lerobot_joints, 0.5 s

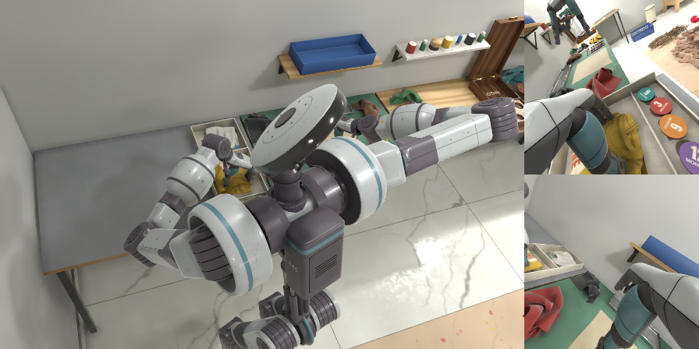R joints 67 110 -94 124 -35 -14 121, 435 -569 186, 31 1 -95, 95 6 31, 84, tips 21 -13 152, 21 127 154, 8 54 93. L joints 54 12 -63 95 57 -75 -33, 511 -195 32, 0 10 -100, 13 99 10, 82, tips 21 -6 153, 29 -109 155, 5 -109 154. Torso joints 523. Base. Camera -381 511 1531, 45 -42 -78, -58 -81 10
{"right_j1.pos": 67.4, "right_j2.pos": 110.3, "right_j3.pos": -93.6, "right_j4.pos": 124.4, "right_j5.pos": -35.2, "right_j6.pos": -13.7, "right_j7.pos": 120.7, "right_grip.pos": 70, "right_thumb_x.pos": 21.5, "right_thumb_y.pos": -13.5, "right_thumb_z.pos": 151.7, "right_index_x.pos": 21.1, "right_index_y.pos": 127.1, "right_index_z.pos": 153.5, "right_middle_x.pos": 8.4, "right_middle_y.pos": 54.2, "right_middle_z.pos": 92.7, "left_j1.pos": 54.2, "left_j2.pos": 12.4, "left_j3.pos": -63.4, "left_j4.pos": 95.3, "left_j5.pos": 56.6, "left_j6.pos": -74.7, "left_j7.pos": -33.0, "left_grip.pos": 69, "left_thumb_x.pos": 21.4, "left_thumb_y.pos": -6.5, "left_thumb_z.pos": 152.9, "left_index_x.pos": 29.4, "left_index_y.pos": -109.0, "left_index_z.pos": 155.0, "left_middle_x.pos": 5.4, "left_middle_y.pos": -108.9, "left_middle_z.pos": 154.4, "t1.pos": 522.5, "forward.pos": 0.0, "left.pos": 0.0, "turn_left.pos": 0.0}

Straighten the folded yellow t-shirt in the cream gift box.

{"right_j1.pos": 67.3, "right_j2.pos": 110.3, "right_j3.pos": -93.6, "right_j4.pos": 124.4, "right_j5.pos": -35.1, "right_j6.pos": -13.7, "right_j7.pos": 120.7, "right_grip.pos": 70, "right_thumb_x.pos": 21.0, "right_thumb_y.pos": -13.7, "right_thumb_z.pos": 151.6, "right_index_x.pos": 21.1, "right_index_y.pos": 129.2, "right_index_z.pos": 152.6, "right_middle_x.pos": 8.4, "right_middle_y.pos": 54.3, "right_middle_z.pos": 92.4, "left_j1.pos": 53.2, "left_j2.pos": 13.2, "left_j3.pos": -62.6, "left_j4.pos": 95.7, "left_j5.pos": 57.6, "left_j6.pos": -72.8, "left_j7.pos": -34.5, "left_grip.pos": 69, "left_thumb_x.pos": 21.5, "left_thumb_y.pos": -6.6, "left_thumb_z.pos": 152.9, "left_index_x.pos": 30.3, "left_index_y.pos": -109.1, "left_index_z.pos": 154.0, "left_middle_x.pos": 6.2, "left_middle_y.pos": -110.3, "left_middle_z.pos": 154.3, "t1.pos": 522.4, "forward.pos": -0.1, "left.pos": 0.1, "turn_left.pos": 0.0}
